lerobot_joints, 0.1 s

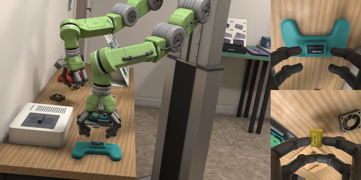R joints -10 -15 67 33 140 118 -132, 444 -135 880, -19 -2 -98, 19 -98 -1, 17, tips 18 -15 131, 18 18 131, -18 6 131, -18 -6 131. L joints 9 23 18 44 148 104 -75, 579 276 855, -2 -2 -100, 84 -55 0, 48, tips 18 32 131, 18 -32 131, -18 -32 131, -18 32 131. Torso joints 840. Base. Camera 1200 1224 1380, -59 -75 -30, -80 59 11
{"right_j1.pos": -9.5, "right_j2.pos": -14.8, "right_j3.pos": 66.8, "right_j4.pos": 33.4, "right_j5.pos": 140.4, "right_j6.pos": 118.3, "right_j7.pos": -131.7, "right_grip.pos": 13, "right_thumb_x.pos": 18.4, "right_thumb_y.pos": -14.9, "right_thumb_z.pos": 131.2, "right_index_x.pos": 18.4, "right_index_y.pos": 17.9, "right_index_z.pos": 130.6, "right_middle_x.pos": -18.4, "right_middle_y.pos": 6.0, "right_middle_z.pos": 131.0, "right_ring_x.pos": -18.4, "right_ring_y.pos": -5.7, "right_ring_z.pos": 131.1, "left_j1.pos": 9.3, "left_j2.pos": 23.5, "left_j3.pos": 17.8, "left_j4.pos": 44.0, "left_j5.pos": 148.2, "left_j6.pos": 104.0, "left_j7.pos": -75.2, "left_grip.pos": 38, "left_thumb_x.pos": 18.4, "left_thumb_y.pos": 32.3, "left_thumb_z.pos": 131.1, "left_index_x.pos": 18.4, "left_index_y.pos": -32.2, "left_index_z.pos": 131.5, "left_middle_x.pos": -18.4, "left_middle_y.pos": -32.3, "left_middle_z.pos": 131.4, "left_ring_x.pos": -18.4, "left_ring_y.pos": 32.4, "left_ring_z.pos": 131.4, "t1.pos": 840.1, "forward.pos": 0.0, "left.pos": 0.0, "turn_left.pos": 0.0}

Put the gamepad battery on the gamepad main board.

{"right_j1.pos": -18.8, "right_j2.pos": -15.8, "right_j3.pos": 67.9, "right_j4.pos": 32.2, "right_j5.pos": 139.5, "right_j6.pos": 115.7, "right_j7.pos": -142.4, "right_grip.pos": 1, "right_thumb_x.pos": 18.4, "right_thumb_y.pos": -11.9, "right_thumb_z.pos": 128.8, "right_index_x.pos": 18.4, "right_index_y.pos": 12.2, "right_index_z.pos": 128.0, "right_middle_x.pos": -18.4, "right_middle_y.pos": 0.2, "right_middle_z.pos": 127.8, "right_ring_x.pos": -18.4, "right_ring_y.pos": 0.3, "right_ring_z.pos": 128.1, "left_j1.pos": 9.3, "left_j2.pos": 24.1, "left_j3.pos": 16.9, "left_j4.pos": 43.3, "left_j5.pos": 148.7, "left_j6.pos": 102.9, "left_j7.pos": -74.8, "left_grip.pos": 39, "left_thumb_x.pos": 18.4, "left_thumb_y.pos": 32.3, "left_thumb_z.pos": 131.1, "left_index_x.pos": 18.4, "left_index_y.pos": -32.3, "left_index_z.pos": 131.7, "left_middle_x.pos": -18.4, "left_middle_y.pos": -32.6, "left_middle_z.pos": 131.5, "left_ring_x.pos": -18.4, "left_ring_y.pos": 32.7, "left_ring_z.pos": 131.6, "t1.pos": 843.8, "forward.pos": 0.1, "left.pos": 0.0, "turn_left.pos": 0.0}
